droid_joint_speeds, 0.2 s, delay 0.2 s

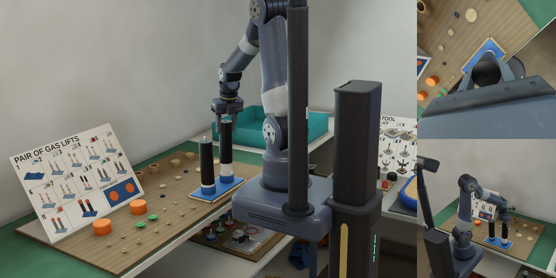R joints 26 17 110 3 42 2, 399 -160 1055, 20 -6 -98, -49 -87 -4, 50. Torso joints 586. Base. Camera -616 1249 1589, 58 -75 -31, -80 -60 -6

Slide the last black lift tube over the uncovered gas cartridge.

[-0.16, 0.07, -0.02, -0.36, 0.00, 0.38, 0.64, 0.000, 0.000, 0.000, 0.00]
